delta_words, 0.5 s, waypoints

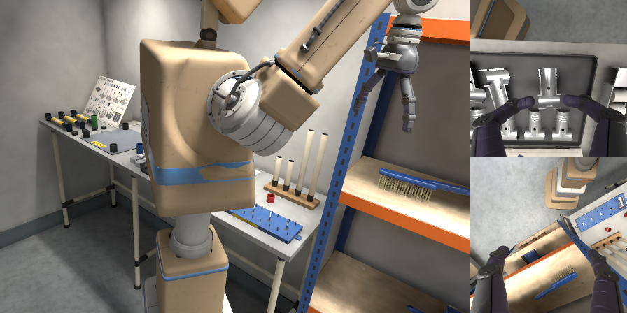R 338 138 641, 0 100 0, -34 0 94, 126, tips 0 -74 146, 0 74 147. L -278 623 1286, -1 100 0, -84 0 54, 41, tips 0 29 130, 0 -28 131. Base. Camera 670, 4 39 92, 99 -10 0

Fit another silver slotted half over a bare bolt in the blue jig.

R right 0 tipaway 0 L left 2 down 36 near 1 open 1i500499500
